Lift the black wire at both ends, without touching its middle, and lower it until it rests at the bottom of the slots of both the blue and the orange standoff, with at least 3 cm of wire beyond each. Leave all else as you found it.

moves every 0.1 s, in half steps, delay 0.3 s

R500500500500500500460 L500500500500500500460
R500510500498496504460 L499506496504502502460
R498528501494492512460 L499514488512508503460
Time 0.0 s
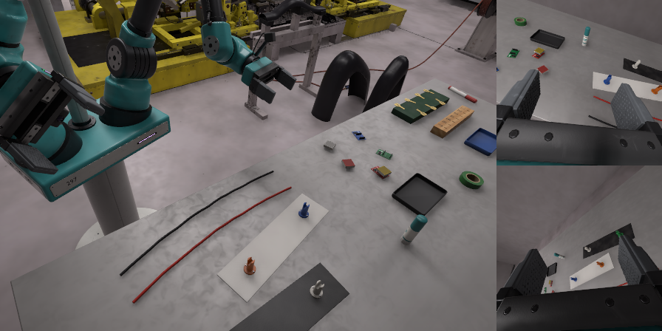C543 R446569328579523444443561445094 L531606436577525441439499421094

R500552503489484524463 L497528480522516506461
R498576504484476535500 L495542471533522510500
R498592504482470542500 L493552465537526512500
R497596505483468544500 L493552465537530512500
R498600504485464542500 L493554465537534512500
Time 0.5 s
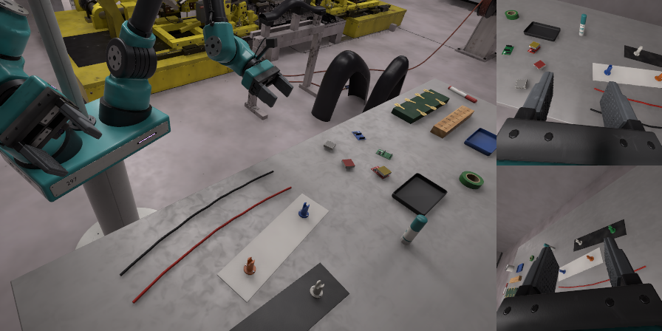C543 R446577328581531450441550436057 L530611433571535439433507427058

R499600506487462538500 L491552466533536513500
R498600507488462537500 L490556467531536514500
R498600507490460536500 L492556471530538512500
R499604506490458536500 L492556471525540513500
R499604508493456533500 L491554472524540514500
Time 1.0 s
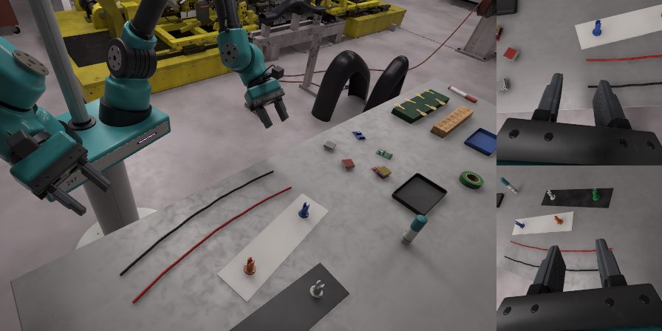C543 R445607330576558472457514411042 L528627422543566438411519459042

R500604510495454532500 L488554471520542515500
R502604509497452528500 L489554473516544518500
R505600509497452525500 L490554475514544517500
R506586511499456521500 L491548479510540515500
R507570509500464516500 L493540485507532512500
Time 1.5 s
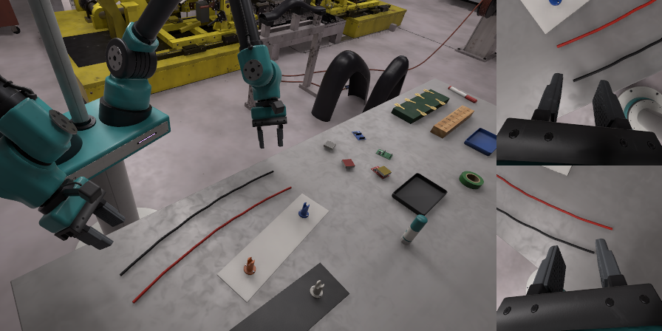C543 R446636332561579498498499400042 L525643414508582444401511502042

R507544505500476510500 L495526491505520509500
R504522502499488506500 L498512497502510506500
L499504498
hold
hold
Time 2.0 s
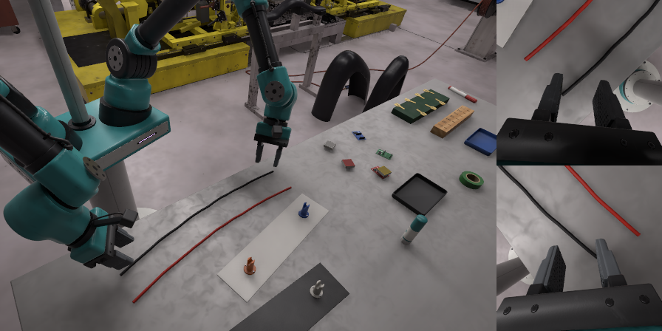C543 R447652334549586513526500403042 L523652410486585449404500526042

R503500500 L502502499
R510508500 L501510492
R517516499 L499518486
R519522498 L498526484
R516524498 L499530486
R510524500 L500526490
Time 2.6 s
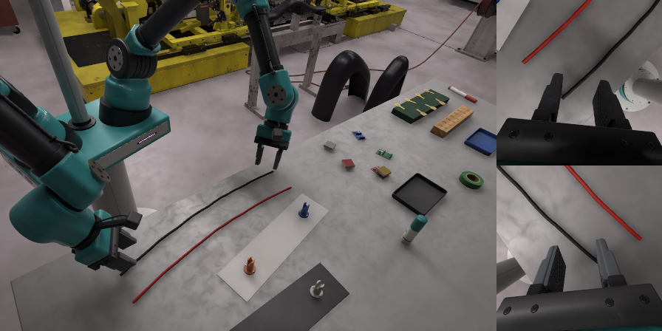C543 R449653334549586513526500403042 L523653409485585449404500527042

R506520501 L500522497
R503514500 L500514500
R502508499 L500508500
hold
hold
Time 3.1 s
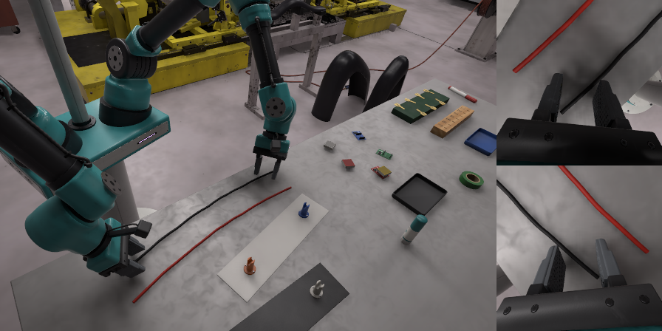C543 R452659334549586513526500403042 L523660406485585449404500527042

hold
R500504500
R500506500
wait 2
R500506500500500500460 L500502500500500500460
R500506500500500500460 L500502500500500500460
R500506500500500500460 L500502500500500497463
hold
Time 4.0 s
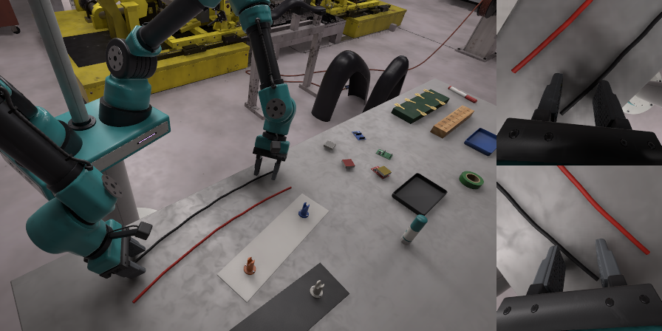C543 R452660334549586513526500403042 L523660406485585449404499527041

L502502499500500500500
hold
hold
hold
L503502500
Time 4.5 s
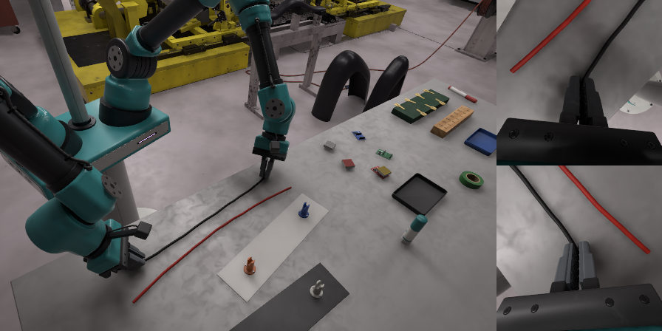C543 R452660334549586513526500403005 L523660406485585450404499527005

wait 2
R503494500 L503490500
R509478498498500497500 L506474498498498497500
R525452493495502494500 L519448495496494495500
R544434488494502492500 L535434493497488492500
R568436483495504494500 L557436491495482491500
R587444475495506494500 L576446486495478494500
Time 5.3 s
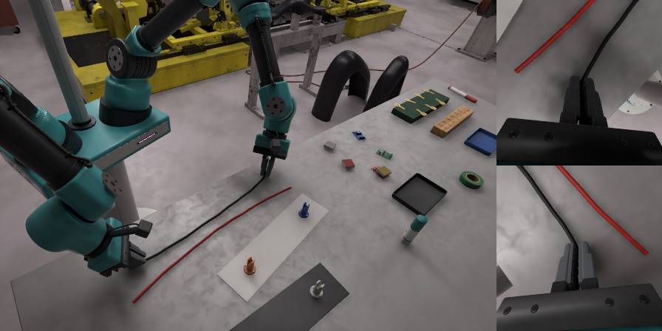C543 R453658334550586512526499403005 L523658406486585449404500527005

R600460472496508495500 L589460484495476497500
R603474470496510495500 L593474483495476497500
R606490470496510498500 L596490483498474497500
R602500471497510500500 L590500482498476497500
R584514477499508498500 L576514486499482498500
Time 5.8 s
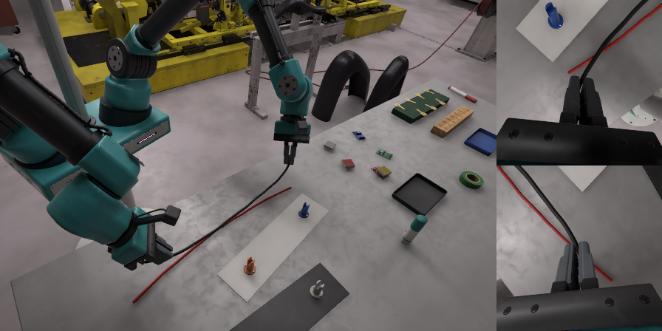C543 R472642328555584507522494403005 L540642403500583444401506510005

R564522481499506498500 L561524490500486500500
R536524487500506500500 L533524494500490500500
R515522493 L516520498500494500500
R503512498 L506510501500498500500
hold
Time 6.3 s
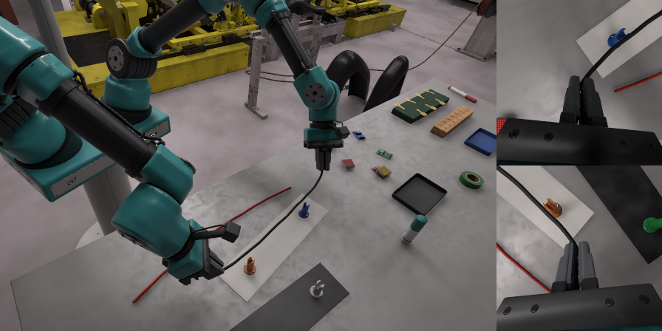C543 R497643322555583501514492401005 L562644398511582444401507491005

hold
hold
R499502498 L498502501
R499504498 L498506501
R498510501 L498510501
R498514501 L500514503
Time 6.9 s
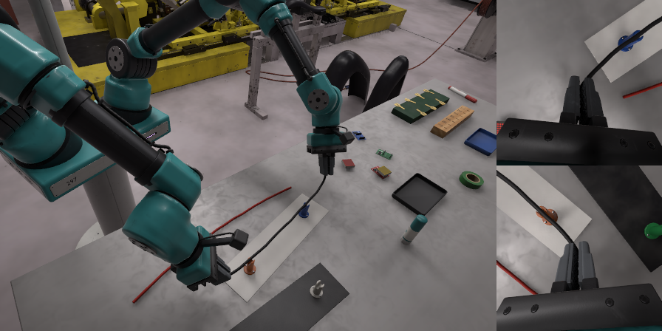C543 R499646321555583501513492401005 L564646398512582444401507489005

R499518498 L501518502
R499522498 L500522500
R500524500 L500522500
R500522500 L500522500
R500516500 L500516500
